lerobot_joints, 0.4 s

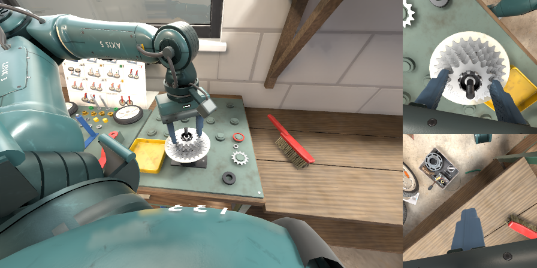R joints 134 62 -109 117 -63 100 -127, 361 -268 194, 0 0 -100, 0 100 0, 0. L joints 131 63 -110 136 -66 89 -53, 293 222 127, -1 0 -100, -83 55 1, 63. Torso joints 290. Base. Head 33 45. Camera 97 45 391, 59 39 -71, 55 -84 0
{"right_j1.pos": 134.1, "right_j2.pos": 62.0, "right_j3.pos": -108.9, "right_j4.pos": 116.6, "right_j5.pos": -62.9, "right_j6.pos": 99.5, "right_j7.pos": -126.7, "right_grip.pos": 0, "left_j1.pos": 130.5, "left_j2.pos": 62.9, "left_j3.pos": -110.1, "left_j4.pos": 136.4, "left_j5.pos": -65.7, "left_j6.pos": 89.2, "left_j7.pos": -53.5, "left_grip.pos": 57, "t1.pos": 290.3, "forward.pos": 0.0, "left.pos": 0.0, "turn_left.pos": 0.0, "pan.pos": 33.2, "tilt.pos": 45.0}

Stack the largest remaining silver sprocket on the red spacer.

{"right_j1.pos": 134.0, "right_j2.pos": 62.1, "right_j3.pos": -108.9, "right_j4.pos": 116.7, "right_j5.pos": -63.0, "right_j6.pos": 99.4, "right_j7.pos": -126.7, "right_grip.pos": 0, "left_j1.pos": 132.9, "left_j2.pos": 62.5, "left_j3.pos": -110.8, "left_j4.pos": 135.7, "left_j5.pos": -63.9, "left_j6.pos": 89.6, "left_j7.pos": -54.0, "left_grip.pos": 71, "t1.pos": 291.0, "forward.pos": -0.1, "left.pos": 0.0, "turn_left.pos": 0.0, "pan.pos": 33.1, "tilt.pos": 45.0}
